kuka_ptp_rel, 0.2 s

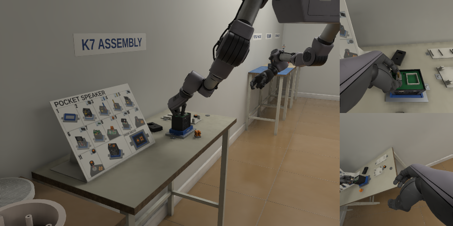R joints 25 0 68 53 -96 7, 475 -77 193, -66 63 -41, 75 48 -46, 43, tips 15 18 124, 23 76 126, 5 76 125, -11 40 66, -27 37 59. L joints -40 33 101 -9 -34 109, 279 466 108, 34 -32 -88, -43 -89 16, 2, tips 15 -35 124, 22 -60 126, 5 -45 63, -12 -43 56, -28 -40 51. Torso joints 654. Base. Camera -999 869 491, 93 -26 -27, -27 -96 0

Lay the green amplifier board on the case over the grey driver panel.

R: PTP_REL {A1 0.10, A2 0.01, A3 -0.12, A4 0.00, A5 0.02, A6 -0.04}
R: GRIP(43.3)
L: PTP_REL {A1 0.61, A2 -0.61, A3 -0.46, A4 0.09, A5 0.04, A6 -0.76}
L: GRIP(0.0)
